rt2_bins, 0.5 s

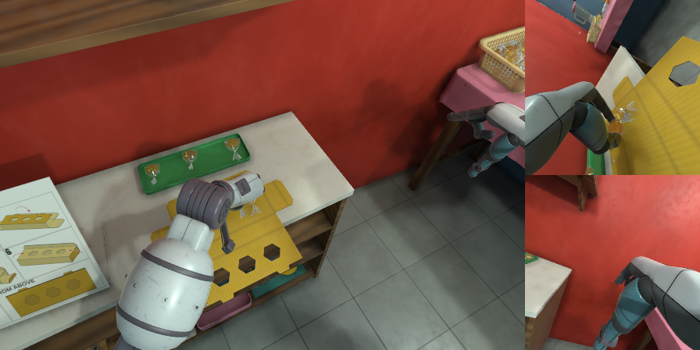R 593 -431 212, 42 5 -90, 88 -27 40, 83, tips 21 -14 152, 22 126 154, 8 54 93. L 829 57 54, 50 5 -87, -10 99 0, 11, tips 21 -35 153, 24 -79 155, 9 -54 86. Base. Camera 397 222 782, 51 -29 -81, -51 -86 -1

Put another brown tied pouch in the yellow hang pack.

0 128 128 128 128 128 128 76 128 128 128 128 128 128 128 128 128 127 128 110 128 128 128 206 128 135 129 126 118 129 128 128 134 128 128 128
